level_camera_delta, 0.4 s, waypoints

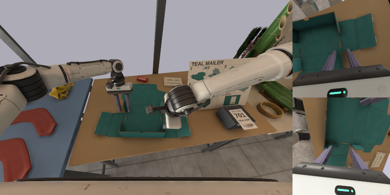R 96 452 239, 0 96 28, 1 -28 96, 75. L -132 503 326, 7 93 -35, -100 8 1, 44. Base. Head 0 50. Camera 542, 0 77 64, 100 0 0

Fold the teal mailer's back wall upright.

R500506500501500500501 L499508538490501497500 B500500500 E501500
